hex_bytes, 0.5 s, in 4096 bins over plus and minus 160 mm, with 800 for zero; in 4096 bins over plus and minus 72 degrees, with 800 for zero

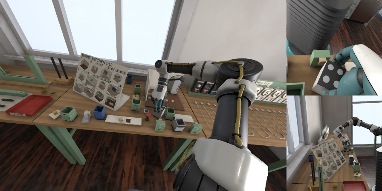R 155 399 418, 18 98 -11, -54 0 -84, 52, tips 15 12 124, 23 79 126, 6 79 125, -10 41 57, -21 40 52. Base. Head -45 30. Camera 503, 8 60 79, 99 -13 0

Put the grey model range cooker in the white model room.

82C7D16C97D08058D29B08008008008008008008008008007F480F7F1800800800800800800800800
